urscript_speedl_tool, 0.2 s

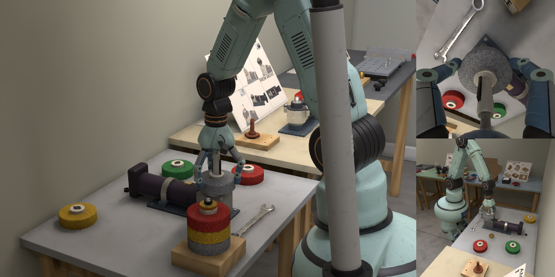R 11 630 1345, -1 100 0, -96 -1 30, 93, tips 0 -55 147, 47 27 147, -46 26 147. Base. Camera 747, -1 36 93, 100 2 0

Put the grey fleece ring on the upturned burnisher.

speedl(in_tool([0.000, 0.000, 0.014, 0.00, 0.00, 0.00]), a=5)
rq_move(115)
set_thumb([0.000, 0.000, 0.000])
set_index([0.000, 0.000, 0.000])
set_middle([0.000, 0.000, 0.000])
set_base([0.000, 0.000, 0.00])
